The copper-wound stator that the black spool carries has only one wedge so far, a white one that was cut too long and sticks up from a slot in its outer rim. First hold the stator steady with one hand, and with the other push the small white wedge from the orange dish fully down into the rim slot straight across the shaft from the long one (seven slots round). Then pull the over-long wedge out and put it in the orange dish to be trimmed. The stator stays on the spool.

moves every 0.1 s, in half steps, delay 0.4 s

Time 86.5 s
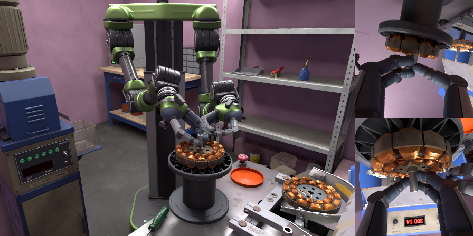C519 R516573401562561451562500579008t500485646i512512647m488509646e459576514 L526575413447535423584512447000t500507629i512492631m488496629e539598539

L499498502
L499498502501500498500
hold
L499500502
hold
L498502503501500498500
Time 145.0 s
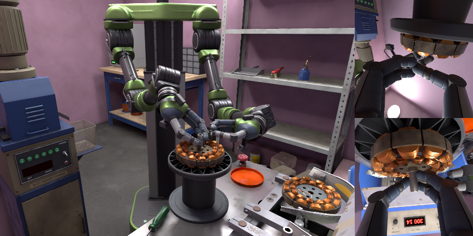C519 R516573401562561451562500579006t500487645i512512647m488508646e459576514 L526573413405500469531500405000t500506629i512496630m488496630e552591529

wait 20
L498498503498502499500
L496500502497506501500
L496502502
L496504502500504500500
L498504503
L498504503
hold
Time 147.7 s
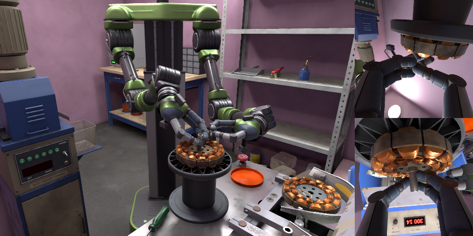C519 R516573401562561451562500579006t500487645i512512647m488508646e459576514 L526574413404500471529500404000t500506629i512496630m488496630e552591529

L498504503
hold
L498504503
L500504504
L500506504
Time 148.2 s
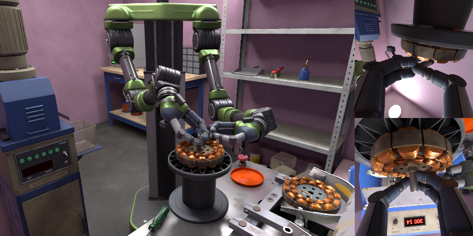C519 R516573401562561451562500579006t500487645i512512647m488508646e459576514 L526575413404500472528500404000t500506629i512496630m488496630e552591528

hold
L498508503
hold
L498508503
hold
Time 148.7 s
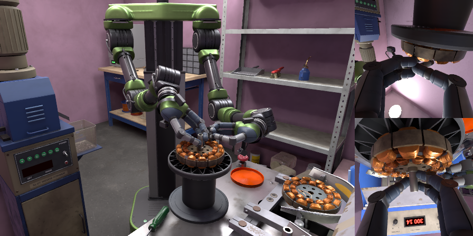C519 R516573401562561451562500579006t500486645i512512647m488508646e459576514 L526575413404500472528500404000t500506629i512496630m488496630e552591528

hold
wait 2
L498506503
hold
hold
Rm500498499
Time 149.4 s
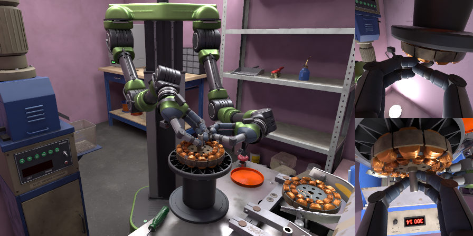C519 R516573401562561451562500579006t500486645i512512647m488508646e459575514 L526576413404500472528500404000t500506629i512497630m488496630e552591528

hold
hold
hold
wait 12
L498508503
hold
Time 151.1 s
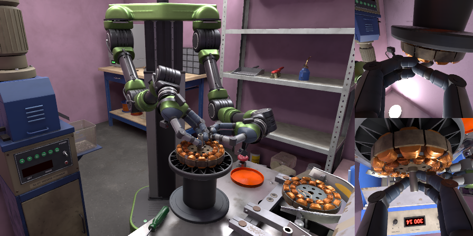C519 R516573401562561451562500579006t500486645i512512647m488508646e459575514 L526576413404500472528500404000t500506629i512497630m488496630e552591528

L498510503
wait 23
L496506502
L496500502
L496492502
L498486503500498500500
L499484506500488500500
L499486509500474500500
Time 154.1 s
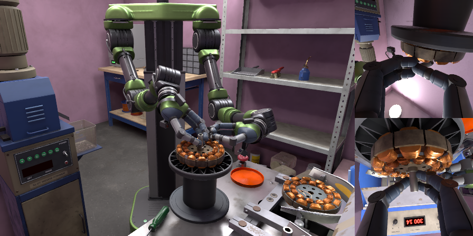C519 R516573401562561451562500579006t500487645i512512647m488508646e459575514 L526576413404500472528500404000t500506629i512496630m488496630e552591528

Ri500490496 L500490512500464500500
L500492512499460502500
L500492512499460502500
L503492511500460500500
L500492512500460500500
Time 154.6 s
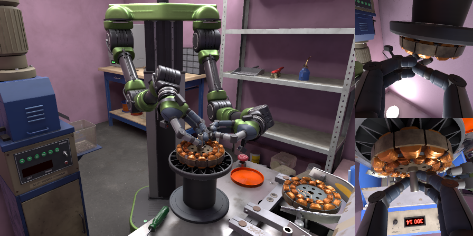C519 R516573401562561451562500579006t500487645i512513647m488509646e459576514 L526574413406500467533500406000t500506629i512496630m488496630e551593531

L500492512498458499500
L500494512498458499500
L500494512497462501500
L499494509497472501500
hold
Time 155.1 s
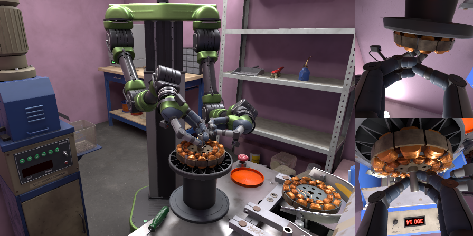C519 R517573401562561451562500579006t500487645i512512647m488509646e459576514 L527573414421501439561501421000t500506629i512496630m488496630e546600542

L501496503
hold
hold
hold
hold
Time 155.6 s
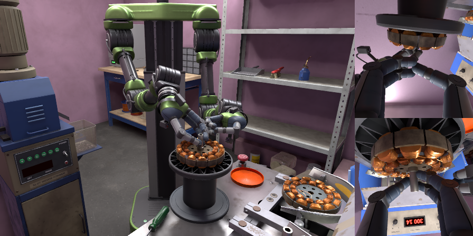C519 R517573402562561451562500579006t500487645i512512647m488509646e459576514 L528572415435500424576500435000t500506629i512496630m488496630e541603550

L498498503
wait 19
Rt500510496i500492497m500498500 L505492510
Rt500504499i500497499m500499500 L510488518503498499500
Rt500499500i500501500m500501500 L511482525508490498500
R495494509t500498500i500502500m500502500 L508478526516478496500
R472476520500496500500t500497500i500503500m500504500 L502476524523470497500
R442454535500494500500t500497500i500505500m500505500 L498474522525466497500
R418440544500492500500t500490499i500511499m500513499 L492476521525464497500
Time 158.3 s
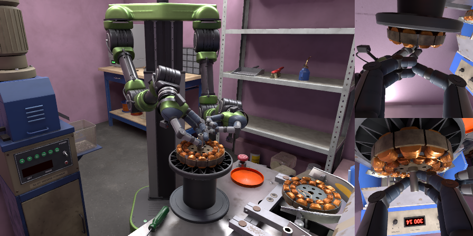C519 R517573402562561451562500579007t500487645i512513647m488509647e459576514 L529572416436500423577500436000t500506629i512496630m488496630e541603551

R405438546500490500500t500485499i500515499m500520499 L484476519526464495500
R398442542500490500500t500488500m500515500 L477480514526464495500
R396446538500490500500t500494500i500507500 L475480511526464495500
R392450536500492500500m500502500 L472482509525464497500
R389454534500492500500 L468484507525464497500
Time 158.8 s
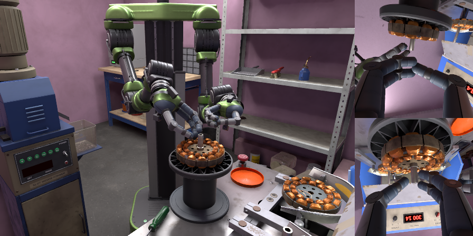C519 R510568406563561452560500580019t500480646i512518647m488515647e455578515 L530568420452514413588507452000t500506629i512496630m488496630e539603551

R387458533500492500500 L464488506526464495500
R386460530500492500500 L461488502526464495500
R385464529500492500500 L459490499526464495500
R386466527500492500500 L458494496526466495500
R384468526 L460498492526466495500
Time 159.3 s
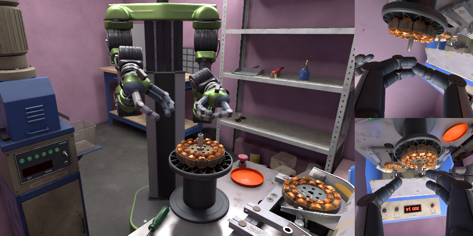C519 R490557413566561456555501583043t500469646i512530647m488530646e444581514 L526565422474530408596510476000t500506629i512496630m488496630e532600543

R384470526500494500500 L461500491525466497500
R383472528500494500500 L463502487525464497500
R390476528502494501500 L465504484525464497500
R422484521 L467508480526464495500
L473508479525466497500
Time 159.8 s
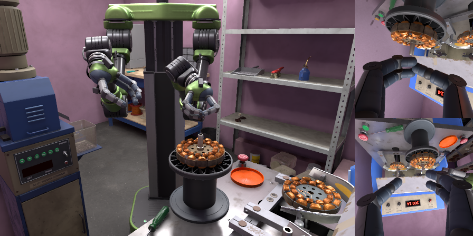C519 R464549419568561460550500586044t500469646i512530647m488530646e431581512 L518564422501549413600508505000t500506629i512496630m488496630e521592531

R490496505500498500500 L482506487518476497500
L494502494510488499500
hold
hold
hold
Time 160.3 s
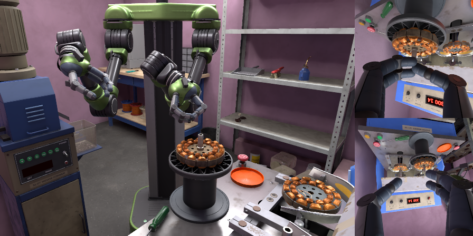C519 R444545424569561462548500588044t500469646i512530647m488530646e420580511 L511566418523564427595502532000t500506629i512496630m488496630e510579519

hold
hold
hold
R506498501 L506500501
hold
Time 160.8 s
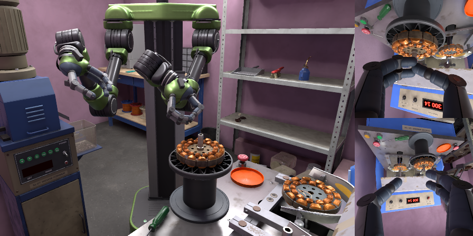C519 R444545424570561463547500588044t500469646i512530647m488530646e419580511 L510566417528567431593500537000t500506629i512496630m488496630e508575516

hold
hold
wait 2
Lt500503503i500497503m500497503
Lt500522514i500477514m500481514
Lt500556516i500445517m500440515
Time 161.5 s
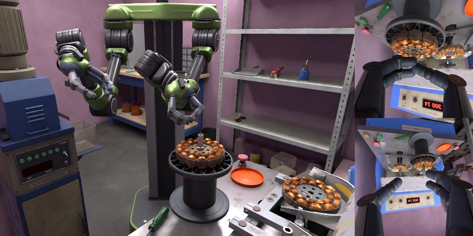C519 R444545423570561463547500588044t500469646i512530647m488530646e420580511 L510567417528567431593500537000t500506629i512496630m488496630e508575516

Lt500581501i500421503m500413499
Lt500571488i500425486m500428489
Lt500544482
Lt500519488i500477486m500480487
Lt500510492i500491493
hold
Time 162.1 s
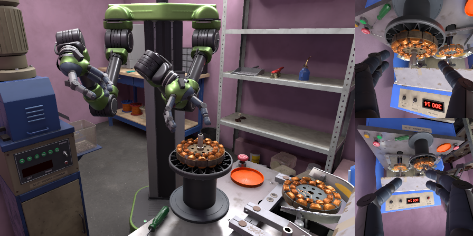C519 R444545423570561463547500588044t500469646i512530647m488530646e420580511 L510567417528567431593500537122t500570645i512433647m488429646e508575516

L506506494500496500500t500490507i500509506m500509505
L512520479500492500500t500487509i500513508m500513507
L516534465500486500500t500488508i500513508m500512507
L520542458500484500500i500505504m500505504
L520544456500482500500t500493504i500506503m500506504
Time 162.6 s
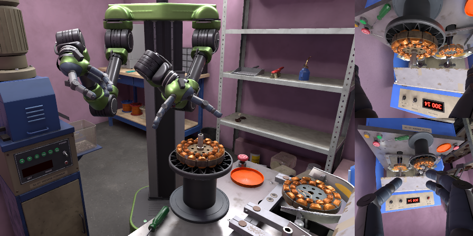C519 R444545423570561463547500588044t500469646i512530647m488530646e420580511 L510567417528567431593500537126t500602627i512399629m488398629e508575516

L520544456499482502500t500498502i500504502m500503502
L520544456499482502500t500495503i500507504m500506503
L521542457500482500500t500487506i500513506m500512506
L518536466500486500500t500498501i500499500m500502501
L511522481t500493503i500503501m500505502
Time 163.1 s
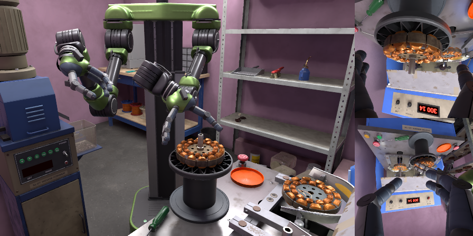C519 R444545423570561463547500588044t500469646i512530647m488530646e420580511 L513574409535567434589499546126t500587638i512413639m488413639e509571512

Lt500507497i500494497m500495498
R502498504
Lt500507497i500496498
Lt500503499m500498499
Lt500496503i500502502m500504503
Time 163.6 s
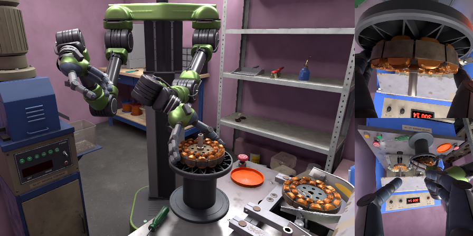C519 R444545423570561463547500588044t500469646i512530647m488530646e420580511 L517582401541567438583500555126t500580642i512419642m488420642e509563506

Lt500493504m500505503
Lt500492505i500504503m500506504
Lt500496502i500505503m500506503
Lt500499500i500506503m500506503
Li500506503m500506502
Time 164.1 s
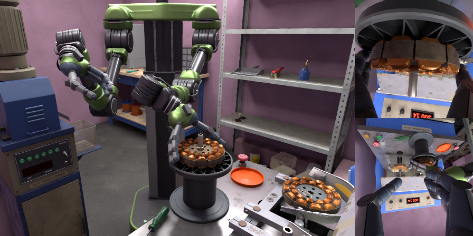C519 R444545423570561463547500588044t500469646i512530647m488530646e420580511 L517582401541567438583500555126t500586640i512416640m488416641e509562506

Lm500505501
Lt500501500i500505503m500504501
Lt500501500i500505503m500506501
Li500506502m500501500
Li500508502
hold
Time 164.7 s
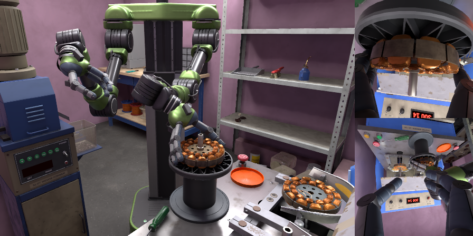C519 R444545423570561463547500588044t500469646i512530647m488530646e420580511 L517582401541567438583500555126t500582642i512422645m488428646e509562506

Lt500499500i500504502
Lt500493503i500505502m500505502
Lt500484506i500512504m500512503
Lt500477508i500521505m500519504
Lt500476508i500523506m500522505
hold
Lm500522505
hold
Li500522505
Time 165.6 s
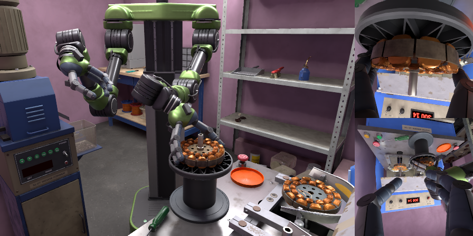C519 R444545424570561463547500588044t500469646i512530647m488530646e420580511 L517582401541567438583500555126t500579643i512427646m488429646e509563506

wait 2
L503500502
L503500502501500498500
L503498502501514498500
L505498503501528498500
L507498504500542500500
L507498504500546500500
L507498504501548498500
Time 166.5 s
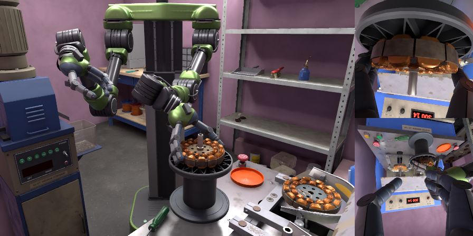C519 R444545424570561463547500588044t500469646i512530647m488530646e420580511 L516582401540567437584500554126t500577644i512428646m488430647e509563506

L507498504499550497500t500480506m500523504
L505498503498550499500
L506498506500550500500
L506498506501550498500
L506498506501550498500
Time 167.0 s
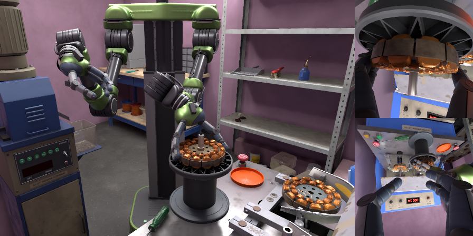C519 R444545424570561463547500588044t500469646i512530647m488530646e420580511 L517582401521567429596500528126t500577644i512429646m488430647e514573512

L507498504499550497500
L507498504499550497500
L507498504499550497500
L508498502501550498500
L506498501499550497500
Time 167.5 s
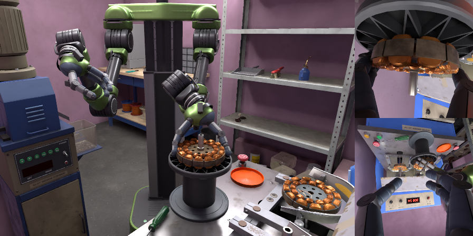C519 R444545423570561463547500588044t500469646i512530647m488530646e420580511 L517582401497567426600501497126t500578643i512429646m488430647e521582518

L506498501499550497500
L506498501498550499500
L506498501498550499500
L506498501499550497500
L507498500499550497500
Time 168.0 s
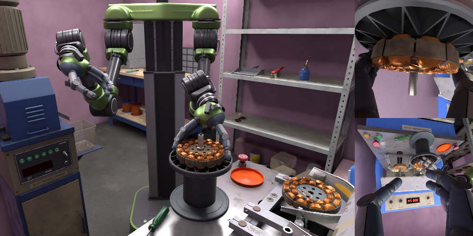C519 R445545424570561463547500588044t500469646i512530647m488530646e420580511 L517582401470567432592501460126t500578643i512429646m488430647e528586521

L507498500499550497500
L507498500498550499500
L505498499498550499500
L505498499498550499500
L505498499499550497500
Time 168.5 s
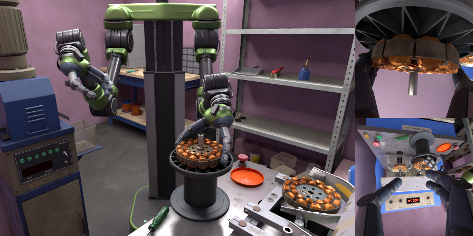C519 R445545423570561463547500588044t500469646i512530647m488530646e420580511 L517582401450567445575501434126t500578643i512429646m488430647e535586520

L505498499499552497500
L504498498498552499500
L503498499498552499500
L503500499498552499500
L503502499498548499500
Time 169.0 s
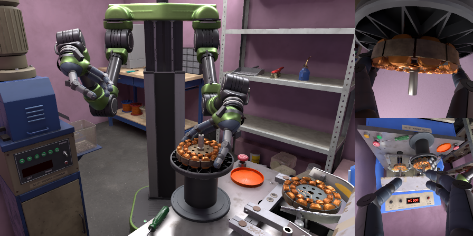C519 R445545423570561463547500588044t500469646i512530647m488530646e420580511 L517582401433567467545501411126t500578643i512429646m488430647e541581515

L502502501498536499500
hold
hold
hold
hold
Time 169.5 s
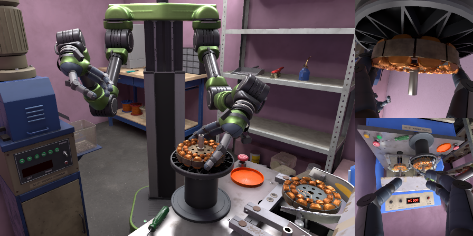C519 R445545424570561463547500588044t500469646i512530647m488530646e420580511 L517582401426566491513501401126t500578643i512429647m488431647e547571506

Lt500485505i500516504m500517504
Lt500495502i500505502m500506502
Lt500501500i500499500m500499500
Lt500502500i500498500m500498500
Lt500502500i500497500m500497500
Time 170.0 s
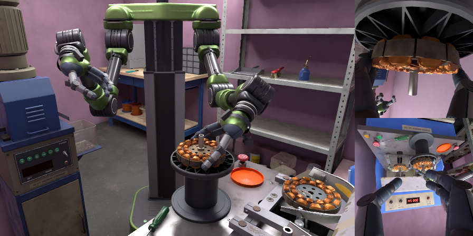C519 R445545423570561463547500588044t500469646i512530647m488530646e420580511 L518582401425567495507501400126t500578643i512429647m488431647e548567504

Lt500502499i500496499m500496499
Lt500507495i500487493m500488494
Lt500516488i500479486m500481488
Lt500513490i500474482m500482488
Lt500507495i500472480m500488492
Lt500500499i500473480
Lt500499501i500494496
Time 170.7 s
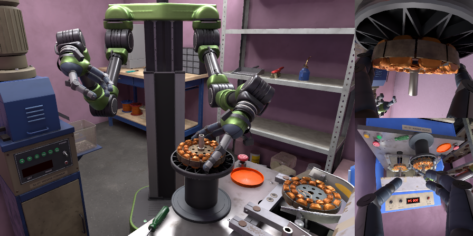C519 R445545423570561463547500588044t500469646i512530647m488530646e420580511 L518582401426567495506500400126t500586639i512425645m488421644e548567504

Li500498499
L500498500i500499500
L502496501i500501501
L519482504500496500500i500501501
L534466509500490500500
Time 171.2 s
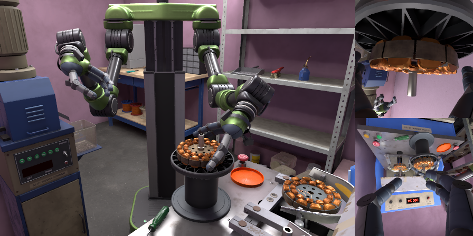C519 R445545424570561463547500588044t500469646i512530647m488530646e420580511 L518582401426567495506500400126t500595632i512406633m488406634e548568504

L547454514500482500500
L551450519500474500500
L543458521500468500500
L529468522500466500500
L514480515500476500500
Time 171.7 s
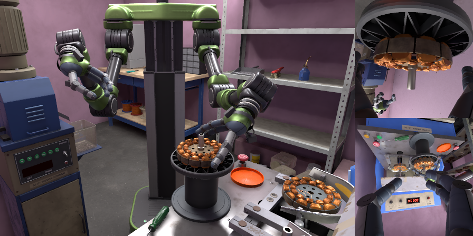C519 R445545423570561463547500588044t500469646i512530647m488530646e420580511 L521579401426567493510500400126t500595632i512406634m488406634e549568504

L505490510
hold
hold
hold
hold
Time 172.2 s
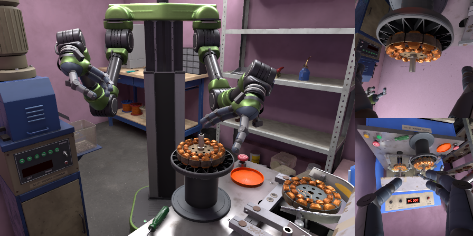C519 R445545424570561463547500588044t500469646i512530647m488530646e420580511 L528572404429567478530500404126t500595632i512406634m488406634e550574509

hold
hold
L498498503
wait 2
Lt500499501i500501501m500501501
Lt500494504i500506504m500506504
Lt500487509i500513509m500513509
Lt500483511i500517511m500517511
L499498502t500485509i500515509m500515509
Lt500491505
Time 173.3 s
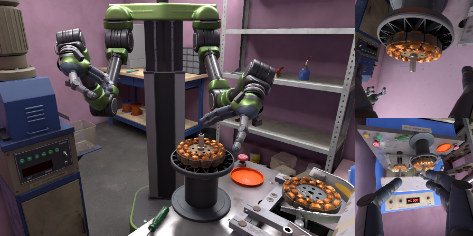C519 R445545423570561463547500588044t500469646i512530647m488530646e420580511 L528572404429567478530500405126t500595632i512406634m488406634e550574510

hold
hold
hold
R521506489500490500500 L500496507t500494500i500506500m500506500
R541514474498482499500 L499496513499498497500
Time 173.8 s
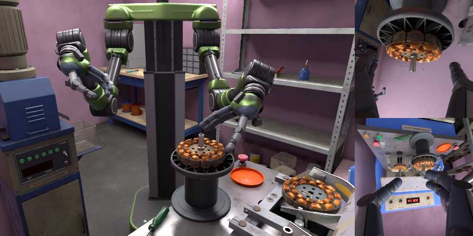C519 R445545423570561463547500588044t500469646i512530647m488530646e420580511 L528572404429567478530500405126t500577644i512423645m488423645e550574510

R558520462499474497500 L499496518500498496500t500495500i500505500m500505500
R563522461498472496500 L496496519501498494500t500495500i500505500m500505500
R565524462498472496500 L496494519503498495500t500495500i500505500m500505500
R565524465497474493500 L495494520503496495500t500495500i500505500m500505500
R569524467497476493500 L494494522503496495500t500495500i500505500m500504500
R568524468498476492500 L494494522502498492500t500495500i500505500m500504500
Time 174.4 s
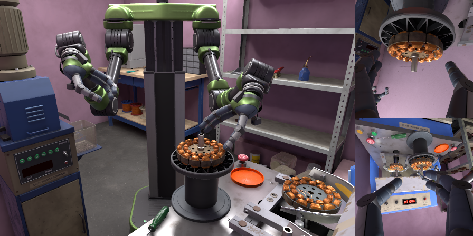C519 R449547421572561467542500591044t500469646i512530647m488530646e421579510 L528572405430567477531500405122t500570645i512431647m488431647e549575510

R569524471498478492500 L492494521502498492500t500495500i500505500m500504500
R570524472497478489500 L492494521502498492500t500495500i500505500m500504500
R570524472497480489500 L490494520504496493500t500495500i500505500m500505500
R571526475497482489500 L488496521504496493500t500495500i500505500m500505500
R570524477497484489500 L486496520505496491500t500495500i500505500m500505500
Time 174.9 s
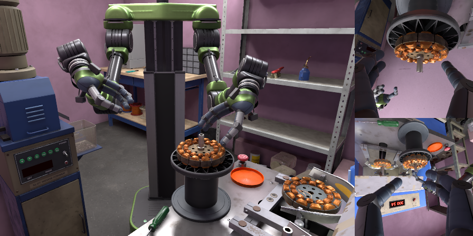C519 R464553412580558483521500598044t500469646i512530647m488530646e425575506 L527571409433571477533500406105t500562646i512439647m488439647e548577512

R569526478498484487500 L484498519503496490500t500495500i500505500m500505500
R571528479498486487500 L484496516503496490500t500495500i500505500m500505500
R571528479499486486500 L484498516503496490500t500495500i500505500m500505500
R573530483499488486500 L483498513503496490500t500495500i500505500m500505500
R570530484499490486500 L481500512503496490500t500495500i500505500m500505500
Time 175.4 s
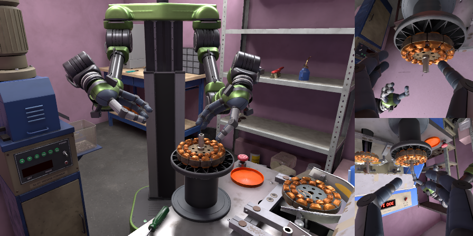C519 R479558406586551494506501600044t500469646i512530647m488530646e430571503 L525570413438575477535501406091t500554646i512446647m488446647e546578513

R571532487501492487500 L479500511502498492500t500495498i500505499m500505500
R567532489501494487500 L479502511502498492500t500495496i500505497m500505498
R546522493 L481502508503496490500t500495494i500506494m500505496
R524510498 L480504507505496491500t500495493i500505493m500505493
L479504504505496491500t500496493i500504493m500504493
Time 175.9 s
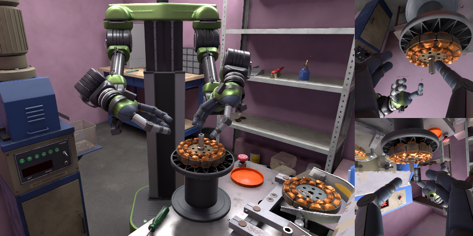C519 R494564402590543503496501600044t500469646i512530647m488530646e435566500 L522570416444580477538501408077t500547645i512454647m488453647e542579513

L479504504502496492500t500496493i500504493m500504493
L479506504502496492500t500496493i500504493m500504493
L480506502502496492500t500495494i500504494m500505493
L483508501502498492500t500495496i500505496m500505494
L482508499502498492500t500495498i500505498m500505497
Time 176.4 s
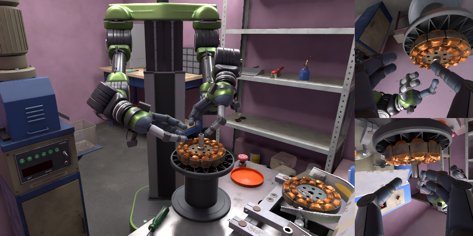C519 R504568400593537506493501600044t500469646i512530647m488530646e439564499 L518571417450584479540501409059t500539637i512463639m488461640e538579513

L484508500504498493500t500496500i500504499m500505499
L485508498504496493500t500495500i500505500m500505500
L487508499t500495500i500505500m500505500
L487508499501498494500t500495500i500505500m500505500
L489508498501498494500t500495500i500505500m500505500
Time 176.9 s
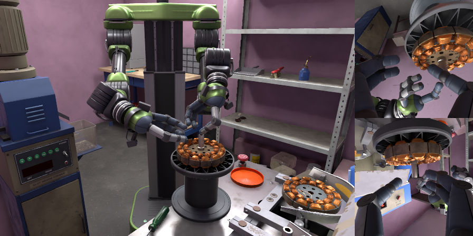C519 R504568400593537506493501600044t500469646i512530647m488530646e439564499 L514573417454586479542500409046t500532630i512469631m488468631e535578512

L489506498t500495500i500505500m500505500
Lt500495500i500505500m500505500
Lt500495500i500505500m500505500
Lt500495500i500505500m500505500
Lt500495500i500505500m500505500
